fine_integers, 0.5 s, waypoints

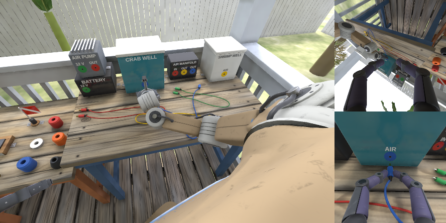R 589 -370 878, 74 -44 -50, -51 -86 0, 8, tips 0 -12 146, 0 12 147. L 314 83 1056, 26 -73 -63, 48 66 -57, 27, tips 0 22 146, 0 -21 146. Base. Head -42 48. Camera 79 -52 1379, 49 -45 -74, -67 -74 0
58934,-37044,87768,24229,-6621,13963,811,0,-1240,14597,0,1231,14710,31441,8258,105588,5022,24439,-10238,2680,0,2192,14603,0,-2148,14636,0,0,0,-7354,8359

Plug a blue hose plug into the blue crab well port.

59943,-37663,87462,24467,-6371,14026,0,0,512,13774,0,-1477,13298,31433,8280,105589,5028,24446,-10227,2713,0,2216,14561,0,-2200,14705,-50,-26,6,-7354,8359
